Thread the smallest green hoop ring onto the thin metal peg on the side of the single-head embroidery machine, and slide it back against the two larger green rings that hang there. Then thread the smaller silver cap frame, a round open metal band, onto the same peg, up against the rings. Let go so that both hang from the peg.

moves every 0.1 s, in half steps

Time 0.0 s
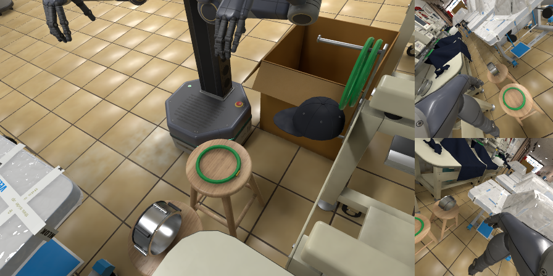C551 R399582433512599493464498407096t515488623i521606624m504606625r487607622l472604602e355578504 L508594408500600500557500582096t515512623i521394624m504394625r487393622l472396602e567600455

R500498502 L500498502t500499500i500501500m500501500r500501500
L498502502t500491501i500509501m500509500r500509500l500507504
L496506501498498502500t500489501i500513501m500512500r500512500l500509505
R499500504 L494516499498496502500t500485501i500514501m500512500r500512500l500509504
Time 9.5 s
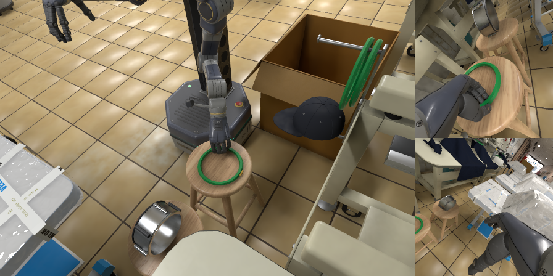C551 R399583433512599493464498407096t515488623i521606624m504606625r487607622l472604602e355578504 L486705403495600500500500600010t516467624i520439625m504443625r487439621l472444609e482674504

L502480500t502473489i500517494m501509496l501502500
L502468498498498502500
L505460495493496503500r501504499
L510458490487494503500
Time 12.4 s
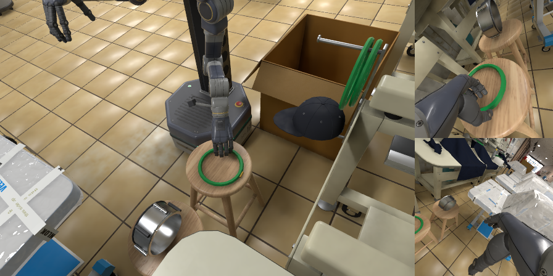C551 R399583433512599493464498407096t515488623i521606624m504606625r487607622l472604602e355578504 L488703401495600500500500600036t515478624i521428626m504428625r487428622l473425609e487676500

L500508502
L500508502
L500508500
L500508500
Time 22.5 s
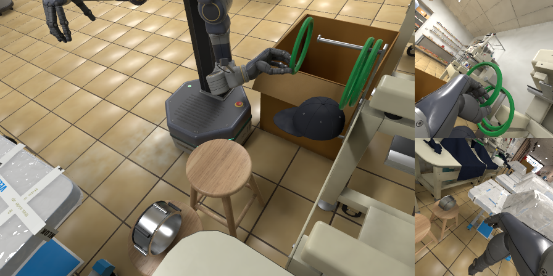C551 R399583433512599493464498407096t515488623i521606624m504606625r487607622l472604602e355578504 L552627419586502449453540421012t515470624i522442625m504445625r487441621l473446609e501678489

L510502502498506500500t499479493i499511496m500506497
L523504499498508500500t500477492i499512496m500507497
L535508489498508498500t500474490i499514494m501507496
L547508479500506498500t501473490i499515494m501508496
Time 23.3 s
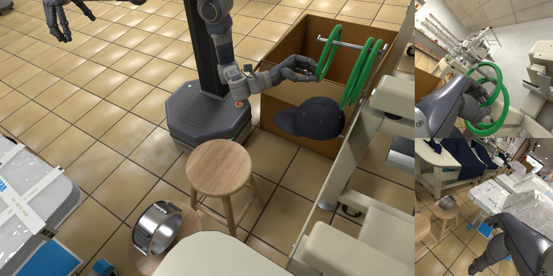C551 R399583433512599493464498407096t515488623i521606624m504606625r487607622l472604602e355578504 L571631409583501444448539424012t515470624i522442625m504445625r487441621l473446609e505678486

L556512477e519498476
L553512481e517496477
L549510482i500516494
L541508482
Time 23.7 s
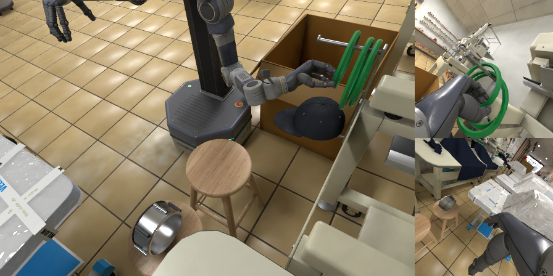C551 R399582433512599493464498407096t515488623i521606624m504606625r487607622l472604602e355578504 L582634404582501443448539424012t515470624i521442625m503445625r487441621l473446609e509678481

L532506482
L526506485
L516506491t500475491i499513495m501507497r501501500
L509506496t501472490i499514494
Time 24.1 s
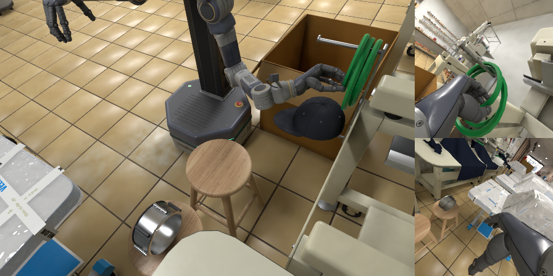C551 R399583433512599493464498407096t515488623i521606624m504606625r487607622l472604602e355578504 L587635401582501443448539424012t515470624i522442626m504445625r488441621l473446609e513677479

L504504499t500480494i499511496m501505498r500501500
L500502500t500478493m500507497
L500500502t501475491i498513495r500503499
Lt500480493i499510496m500506497r500502499
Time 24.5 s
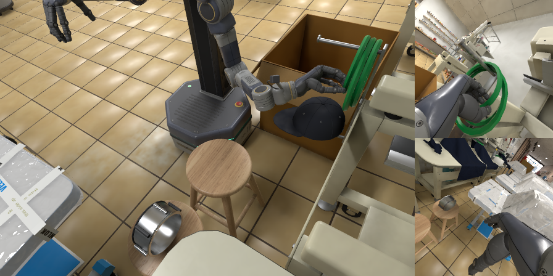C551 R399583433512599493464498407096t515488623i521606624m504606625r487607622l472604602e355578504 L587636401582501443448540424012t515470625i521442626m503444625r487441621l473446609e513677478

hold
Lt500479493i499512495
Lt500481494i499510496r500501500
Lt500491498i500505499m500502499
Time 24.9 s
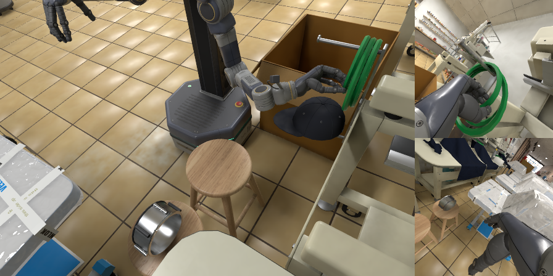C551 R399583433512599493464498407096t515488623i521606624m504606625r487607622l472604602e355578504 L588636401582501443448539424012t515470624i521442625m504445625r487441621l473446609e513677478

Lt500501500i501500500m500499500r500499500
Lt500502500i500498500m500498500r500498500l500498500
Lt500503500i500497500m500497500r500496500l500496500
Lt500503500i500496500m500496500r500495500l500495500
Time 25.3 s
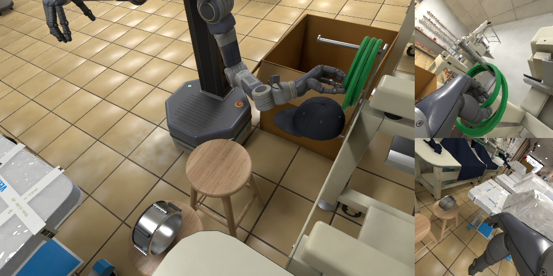C551 R399583433512599493464498407096t515488623i521606624m504606625r487607622l472604602e355578504 L588636401582501443448540425018t515474625i521439626m503442625r487438621l473444609e513677478

Lt500507500i500490500m500488500r500491500l500487500
Lt500507500i500489500m500486500r500490500l500484500
Lt500504500l500487500
Ll500492500
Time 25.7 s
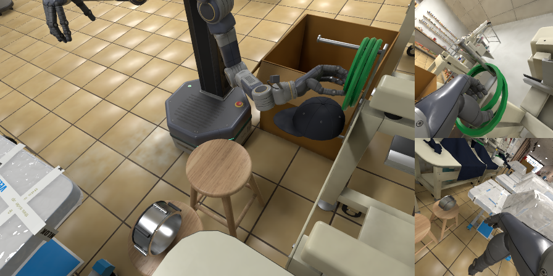C551 R399583433512599493464498407096t515488623i521606624m504606625r487607622l472604602e355578504 L588636401582501443448540425037t515480625i521428626m503428625r487428621l473428609e513677478

Lt500499500
hold
hold
L495500505
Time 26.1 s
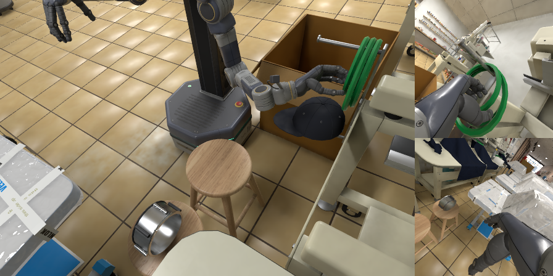C551 R399583433512599493464498407096t515488623i521606624m504606625r487607622l472604602e355578504 L587636401582501443448540425037t515479625i521428626m503427625r487427621l473425609e513677478

L490500508
L480498516
L469498522
L457500520495502503500
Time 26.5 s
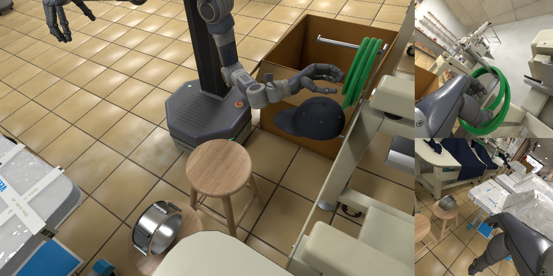C551 R399583433511599493464498407096t515488623i521606624m504606625r487607622l472604602e355578504 L582636404582501443447539424037t515479625i521428626m503427625r487427621l473425609e509678481

L446504513492504507500
L439510497488508510500
L435514480483512513500
L432518465478514516500
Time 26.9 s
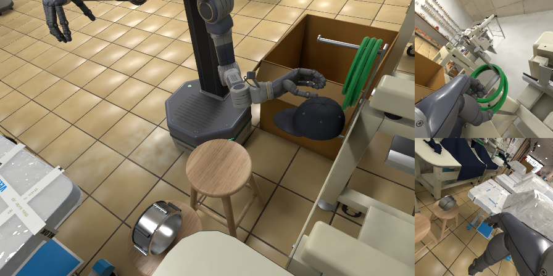C551 R399583433512599493464498407096t515488623i521606624m504606625r487607622l472604602e355578504 L568639402578501437439526425037t515479625i521428626m503427625r487427621l473425609e505678483

L429520456475514519500
L428522454475516521500
L426524456477518522500
L423522457479516522500
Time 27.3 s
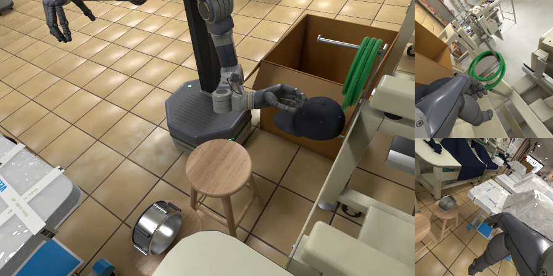C551 R399583433512599493464498407096t515488623i521606624m504606625r487607622l472604602e355578504 L551644391569501428428502431037t515479625i521428626m503427625r487427621l473425609e508678478

L421522457479516524500
L421522459479516524500
L421520459479516524500
L420520461481514524500
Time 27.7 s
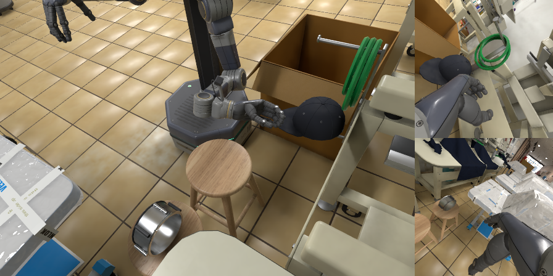C551 R399583433511599493464498407096t515488623i521606624m504606625r487607622l472604602e355578504 L533649381561500420422478441037t515479625i521428626m503427625r487427621l473425609e509676469

L418520460480514526500e500488453
L416518462480514526500e496486452
L416518464482514529500e487486454
L413518465482514529500e480486457
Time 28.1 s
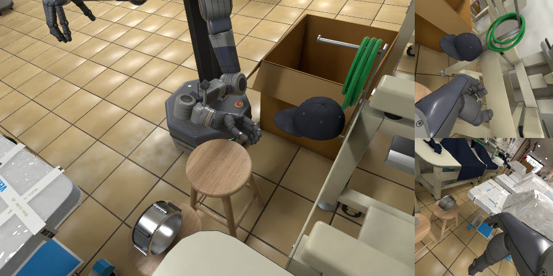C551 R399583433511599493464498407096t515488623i521606624m504606625r487607622l472604602e355578504 L514654372552500415424454454037t515479625i521428626m503427625r487427621l473425609e508673459

L413516465482512529500
L413514467484512529500
L411514469484512529500
L410514473483510531500
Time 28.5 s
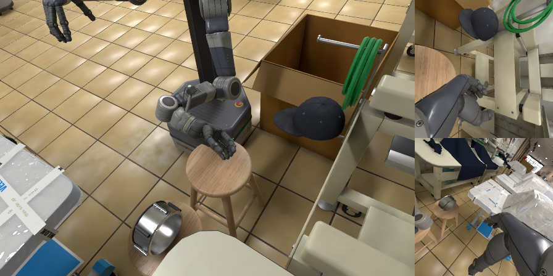C551 R399583433511599493464498407096t515488623i521606624m504606625r487607622l472604602e355578504 L494658365545498411434432467037t515479625i521428626m503427625r487427621l473425609e501670450

L410512473483510531500e454488478
L407512474485510532500e453488480
L407512476485510532500e459484479
L409510477485510532500e461482480
